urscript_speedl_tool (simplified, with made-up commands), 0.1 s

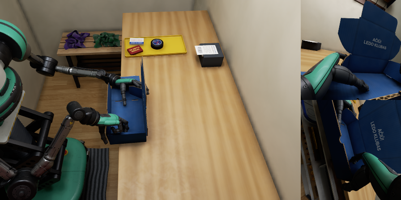R -147 866 513, 22 92 -32, 79 3 61, 77, tips 15 1 125, 24 92 126, 7 94 126, -10 41 63, -22 40 58. L -68 891 735, 46 40 -79, -83 50 -22, 96, tips 39 10 122, 24 -108 123, 6 -106 125, -10 -40 66, -22 -39 60. Base. Camera 1775, 0 78 63, 100 0 0

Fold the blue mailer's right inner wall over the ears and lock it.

right: speedl(in_tool([-0.026, 0.008, 0.011, -0.09, -0.03, -0.66]), a=5)
right: rq_move(68)
right: set_thumb([0.000, 0.074, 0.000])
right: set_index([0.000, -0.032, -0.001])
right: set_middle([0.001, -0.031, -0.006])
right: set_ring([-0.005, 0.004, -0.012])
right: set_little([0.000, 0.000, 0.000])
left: speedl(in_tool([0.000, 0.000, 0.000, 0.00, 0.00, 0.00]), a=5)
left: rq_move(0)
left: set_thumb([0.000, 0.000, 0.000])
left: set_index([0.000, 0.000, 0.000])
left: set_middle([0.000, 0.000, 0.000])
left: set_ring([0.000, 0.000, 0.000])
left: set_little([0.000, 0.000, 0.000])
set_base([0.000, 0.000, 0.00])
